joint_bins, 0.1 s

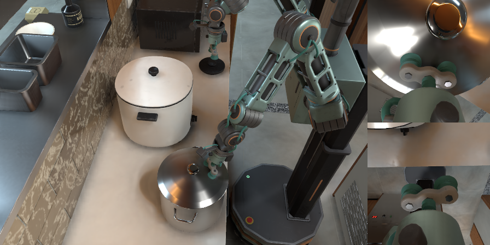R joints 144 9 62 97 67 -51 -18, 469 -57 352, 0 0 -100, 24 -97 0, 40. L joints 154 -1 -33 128 -17 -12 0, 448 412 211, 27 11 -96, 36 -93 0, 40. Torso joints 772. Camera 472 1031 1123, 7 -67 -74, -99 -11 0

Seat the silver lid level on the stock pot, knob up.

128 128 128 128 128 128 128 255 133 126 127 128 128 120 128 255 128
